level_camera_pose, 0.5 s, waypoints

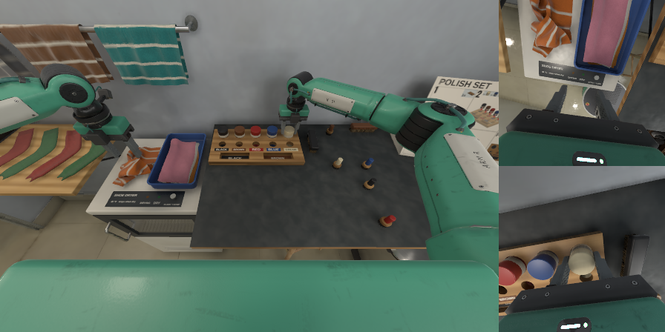R 178 494 583, 0 100 0, 100 0 0, 45. L -380 382 347, 0 100 0, 100 0 0, 58. Base. Head 0 52. Camera 1391, 0 79 61, 100 0 0
R545623396500600500600500500045 L405596337500600500600500500058 B500500500 E500500

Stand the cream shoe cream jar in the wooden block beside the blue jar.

R545624396500600500600500500057
